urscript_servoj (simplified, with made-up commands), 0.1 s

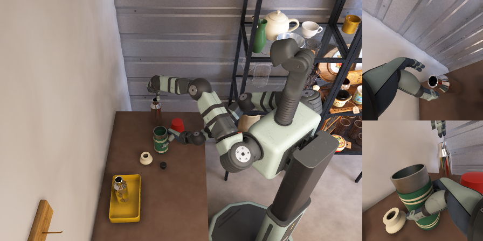R joints 63 -9 64 66 -19 48 -19, 524 245 73, 30 86 -41, 94 -33 1, 68, tips 13 -2 105, 18 82 107, 4 75 107, -10 76 103. L joints 117 -13 -24 62 -32 -13 13, 687 142 201, 0 -1 -100, -96 29 0, 69, tips 13 1 105, 20 -80 105, 6 -80 105, -9 -34 55. Torso joints 787. Base. Camera -346 823 1425, 51 -42 -76, -64 -77 0
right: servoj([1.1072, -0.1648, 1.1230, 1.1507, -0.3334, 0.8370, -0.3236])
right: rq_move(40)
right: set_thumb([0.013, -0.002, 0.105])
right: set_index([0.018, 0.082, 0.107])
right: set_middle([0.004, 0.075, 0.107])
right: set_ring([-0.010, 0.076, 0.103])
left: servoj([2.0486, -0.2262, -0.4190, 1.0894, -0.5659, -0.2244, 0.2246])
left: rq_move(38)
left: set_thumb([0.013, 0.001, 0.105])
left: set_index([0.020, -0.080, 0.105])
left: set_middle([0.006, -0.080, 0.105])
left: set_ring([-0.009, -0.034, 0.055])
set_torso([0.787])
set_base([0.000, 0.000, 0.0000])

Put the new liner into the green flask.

right: servoj([1.1068, -0.1645, 1.1256, 1.1506, -0.3281, 0.8369, -0.3233])
right: rq_move(86)
right: set_thumb([0.011, 0.025, 0.106])
right: set_index([0.018, 0.071, 0.108])
right: set_middle([0.004, 0.063, 0.106])
right: set_ring([-0.010, 0.070, 0.103])
left: servoj([2.0108, -0.2238, -0.4185, 1.0929, -0.5485, -0.1877, 0.2104])
left: rq_move(85)
left: set_thumb([0.013, -0.005, 0.105])
left: set_index([0.020, -0.074, 0.105])
left: set_middle([0.006, -0.073, 0.105])
set_base([0.000, 0.000, 0.0001])
